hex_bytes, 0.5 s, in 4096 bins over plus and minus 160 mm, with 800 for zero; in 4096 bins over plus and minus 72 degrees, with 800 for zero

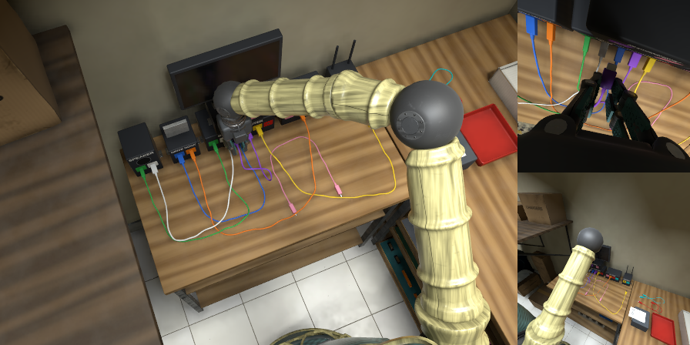R -72 1183 581, 0 100 -1, 93 0 38, 19. Camera 1320, -1 92 38, 100 1 0

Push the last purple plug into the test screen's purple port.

892800800800800801FFF
